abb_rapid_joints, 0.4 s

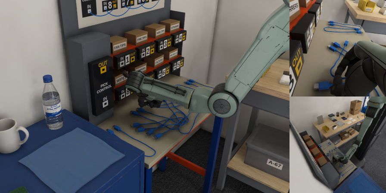R joints -21 16 79 -44 -98 127, 622 34 46, 40 -10 -91, -22 -97 0, 0, tips 23 47 129, 26 63 131, 8 52 89, -14 49 79. Torso joints 735. Base. Camera -176 830 714, 63 -61 -48, -69 -72 2
MoveAbsJ [-21.4,16.3,79.3,-43.9,-97.9,127.2], vmax, fine, tool0;
g_MoveTo 0.0;
Set_thumb [22.8,46.9,129.2];
Set_index [25.6,62.7,131.4];
Set_middle [7.9,52.4,88.6];
Set_ring [-13.7,48.5,78.8];
Set_torso [734.8];
Set_base [0.0,0.0,0.0];

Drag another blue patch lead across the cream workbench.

MoveAbsJ [-26.6,13.0,93.3,-43.8,-100.4,114.4], vmax, fine, tool0;
g_MoveTo 0.5;
Set_thumb [25.8,65.9,117.2];
Set_index [29.6,42.7,117.4];
Set_middle [7.9,52.3,82.6];
Set_ring [-13.7,48.5,73.9];
